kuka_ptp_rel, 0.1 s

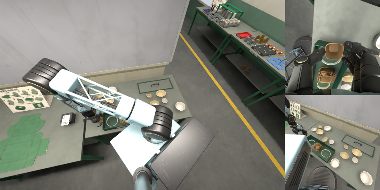R joints -33 64 -5 112 52 4 -2, 546 262 134, 3 0 -100, 94 -33 3, 53, tips 0 -34 178, 30 45 178, 0 43 182, -30 45 178. Torso joints 868. Base. Camera -9 160 1185, 40 -35 -84, -66 -75 0

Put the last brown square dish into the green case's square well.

PTP_REL {A1 3.44, A2 -0.34, A3 2.45, A4 2.07, A5 -0.65, A6 -2.92, A7 -0.92}
GRIP(38.6)
